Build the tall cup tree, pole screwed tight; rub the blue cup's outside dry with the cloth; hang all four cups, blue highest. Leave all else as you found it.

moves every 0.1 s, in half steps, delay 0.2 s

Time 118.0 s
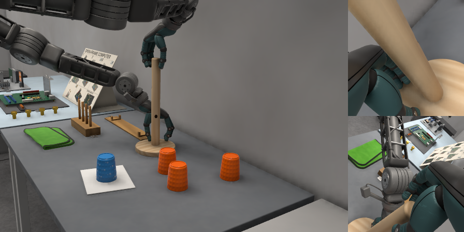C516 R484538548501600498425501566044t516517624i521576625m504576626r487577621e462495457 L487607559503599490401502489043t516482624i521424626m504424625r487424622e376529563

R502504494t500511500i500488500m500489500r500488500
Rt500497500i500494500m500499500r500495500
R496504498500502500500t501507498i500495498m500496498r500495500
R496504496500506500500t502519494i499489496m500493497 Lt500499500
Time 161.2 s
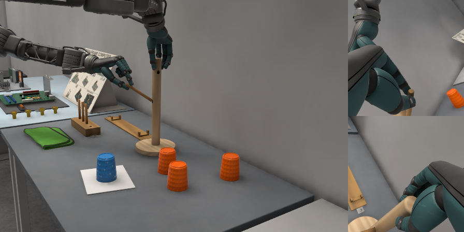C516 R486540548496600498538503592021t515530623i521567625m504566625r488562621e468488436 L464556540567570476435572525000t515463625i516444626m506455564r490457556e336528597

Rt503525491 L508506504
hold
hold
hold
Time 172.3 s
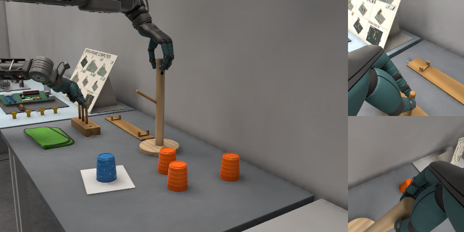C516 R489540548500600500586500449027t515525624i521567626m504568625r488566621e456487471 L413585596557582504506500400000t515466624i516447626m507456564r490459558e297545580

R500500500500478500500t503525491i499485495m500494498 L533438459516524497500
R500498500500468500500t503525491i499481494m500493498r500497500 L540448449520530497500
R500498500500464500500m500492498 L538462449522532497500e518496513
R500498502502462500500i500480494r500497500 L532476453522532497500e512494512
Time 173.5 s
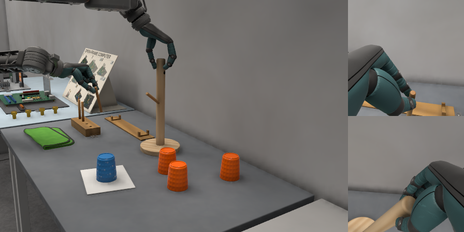C516 R489540549500600500599500511021t514529624i522567625m504564625r488562621e464486453 L430566571563578501455537419000t515466624i516447626m507455564r490458557e304543584

R500498500500460500500 L527488457522532497500e520494515
R500498500500462500500e507496468 L527490457522532497500e522492515
R500498500500462500500 L530492455522530497500e524494511
R500498500500462502500 L532492455520530497500e526494509
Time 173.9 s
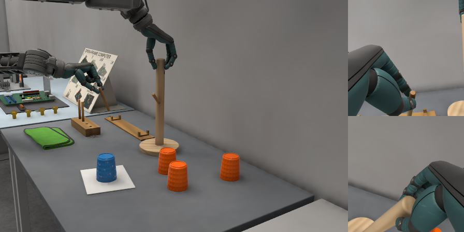C516 R489540549500600500592500538021t514529624i522567625m504564625r488562621e466486447 L436563562565576499440550437000t515466624i516447626m507455564r490458557e308542587

R500498500500462502500 L532494455520532497500e528494509
R500498502502462500500 L531496457520532497500e530494509
R500498500502462500500 L533498457520532495500e534492509
R500500500500462500500 L536496455520532495500
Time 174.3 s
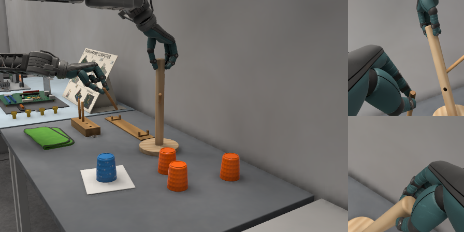C516 R489540549500600500579500562021t514529624i522567625m504564625r488562621e467486442 L442562553566575496430559460000t515466624i516447626m507455564r490458557e313541588

R500498500500462500500t503517495m500496498 L535496457522530497500
R500498500500462500500 L535498457522530497500
R500500500500462500500 L535498457522532497500
R502500498500466500500 L535498457520532497500
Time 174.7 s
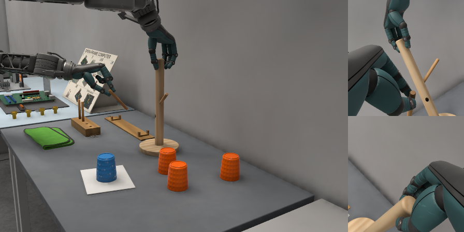C516 R489540549500600500559500581021t514529624i522567625m504564624r488562621e468487438 L450562544567574493426565485000t515466624i516447626m507455564r490458557e322539590

R502500498500470500500 L537500459520530497500
R500500500500482500500 L541506465518528497500
R500502500 L545514478516524497500
L538516495510516498500
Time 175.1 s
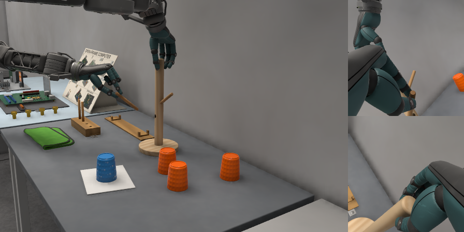C516 R489540549500600500539500592021t515529624i522567625m504563624r488562621e468488436 L457562535567574489427567512000t515466624i516447626m507455564r490458557e332536591

Rt503518495i498486496 L528518507
L514512508
hold
hold
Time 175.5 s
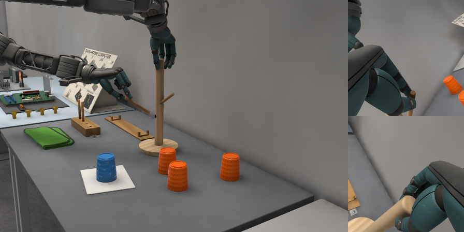C516 R489540549500600500538500592021t515529624i521567625m504563624r488562621e468488436 L464565534566574488429567523000t515466624i516447626m507455564r490458557e338535591

Rt503520493i499485495
Rt503524491i499482494m500495498 L500500502
Rt503522492i499483494 L504502506t502489497i501508497
Rt503518495i499486496m500496499 L508506508
L512508510502500498500
L510508508
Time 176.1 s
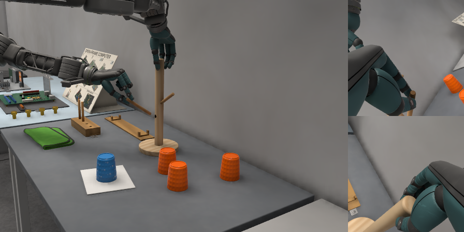C516 R489540549500600500538500592021t514529624i521567625m504563624r488562621e468488436 L465566535566574488429567522000t515466625i517448626m507455564r490458557e338535591

Rt503521493i499484495m501496498 L506506506t500491498i501505498
Rt504522492i499483495m501495498
R500502500t503518494i500485495m501496498 L500500500t500490498
Rt503517495i500486496
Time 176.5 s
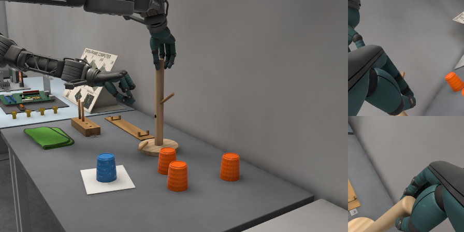C516 R489540549500600500538500592021t514529624i521567625m504563624r488562621e468488436 L467567537567574488430567523000t516463624i517453624m507455564r490458557e338536590

Rt503518494i499485495 Li500504499
R500500500t503518495i499486496 Lt500491498i500502499m500500501r500500501
Rt503521493i499484495 Lt500495499i500499500m500501503r500501502
Rt503522492m500495498 Lt500495499i501503499m500501504r500501503
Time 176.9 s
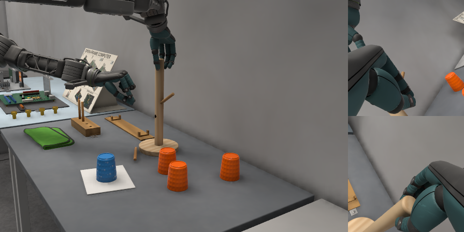C516 R489540549500600500538500592021t515529624i521567625m504563624r488562621e468488436 L467567537567574488430567523000t515462625i517451625m507455564r490458557e338536590

Rt503518495i499486496m500496499
Lt500496498
hold
hold
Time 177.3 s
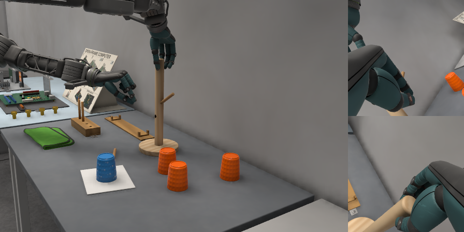C516 R489540549500600500539500592021t515529624i522567625m504563624r488562621e468488436 L467567537567574488430567523000t515460625i517449626m506456568r490459560e338536590

hold
Rt502517495m500497499
hold
Rt502516495i499487496 Li500504499
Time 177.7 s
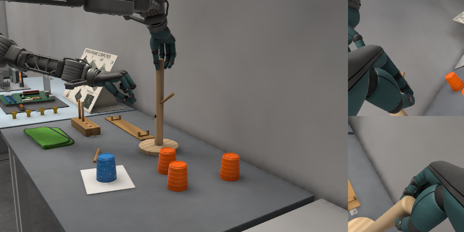C516 R489540549500600500538500592021t515529624i522567625m504563624r488562621e468488436 L467567537567574488430567523000t515461624i517449625m506456568r490459560e338536590

hold
hold
Lt500496499i501503499
Lt500496499
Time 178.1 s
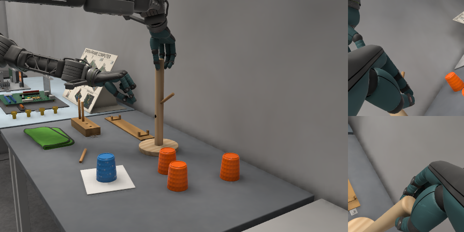C516 R489540549500600500538500592021t515529624i522567625m504563624r488562621e468488436 L467567537567574488430567523000t515461624i517450625m506456568r490459560e338536590

hold
Lt500496498i500501499
Lt500497499m500500501r500500501
hold
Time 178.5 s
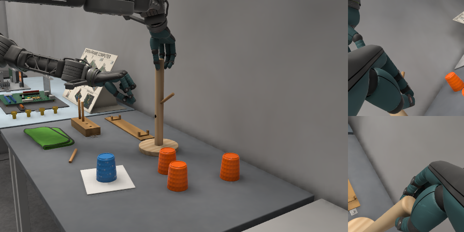C516 R489540549500600500538500592021t515529624i522567625m504563624r488562621e468488436 L467567537567574488430567523000t515462624i518451625m506456568r490459560e338536590

Lt500495499
hold
Lt500495498
Lt500496498i500499500
